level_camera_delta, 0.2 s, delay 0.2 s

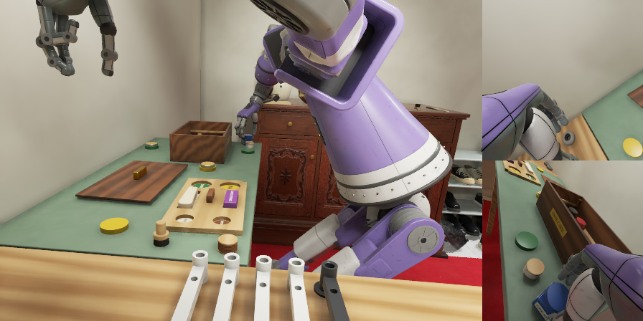R 37 264 1391, 0 100 0, -75 0 -66, 53, tips 15 13 124, 24 81 126, 6 81 125, -10 40 66. L -234 0 491, 0 100 0, 99 0 -10, 45, tips 15 -9 125, 21 -71 127, 4 -67 126, -10 -40 66. Base. Camera 1072, 1 27 96, 100 -4 0

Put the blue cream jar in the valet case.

R500502501500500500491t500505500i500495500m500495500r500500500 L500500500500500500499t500501500m500500500r500500500 B500500500
